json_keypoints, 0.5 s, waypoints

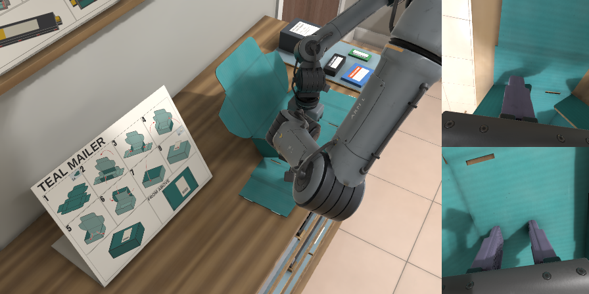R 337 -48 865, 0 0 -100, -100 1 0, 40. L 264 130 898, 4 -21 -98, 100 1 4, 0. Base. Camera -25 941 1872, 38 -58 -72, -84 -55 -1
{"right": {"points": [336.7, -47.9, 984.9, 366.9, -48.1, 864.9, 306.7, -47.3, 864.8]}, "left": {"points": [258.9, 155.8, 1015.5, 274.1, 130.5, 898.8, 254.1, 130.4, 897.9]}, "base": [0.0, 0.0, 0.000]}

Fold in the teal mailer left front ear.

{"right": {"points": [333.9, -48.3, 979.1, 364.0, -48.4, 859.1, 303.7, -47.6, 859.1]}, "left": {"points": [263.0, 81.6, 1006.9, 273.0, 56.4, 889.6, 252.8, 56.4, 889.6]}, "base": [-0.1, 0.0, 0.000]}
